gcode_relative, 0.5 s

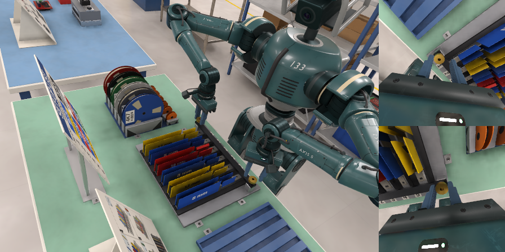R 286 -157 58, 1 1 -100, -1 -100 -1, 29. L 297 188 89, 1 0 -100, 65 -76 0, 41. Base. Camera 872 507 783, -47 -59 -66, -84 52 14

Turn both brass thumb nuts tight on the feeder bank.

T1 G91 G1 X0.0 Y0.0 Z0.0 A0.0 B0.0 C0.0 S0.0
T2 G91 G1 X-8.9 Y-0.7 Z-30.0
